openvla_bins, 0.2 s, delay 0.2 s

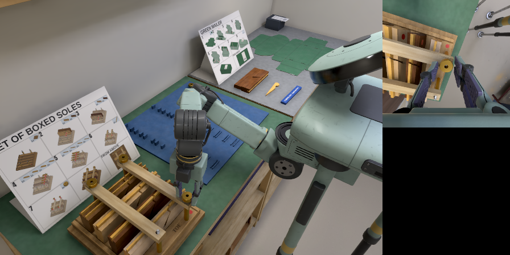R -11 182 810, -3 77 64, 94 24 -24, 36. Base. Camera 831, 3 -77 -64

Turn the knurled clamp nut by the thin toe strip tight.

128 128 128 128 128 128 52 128 128 128
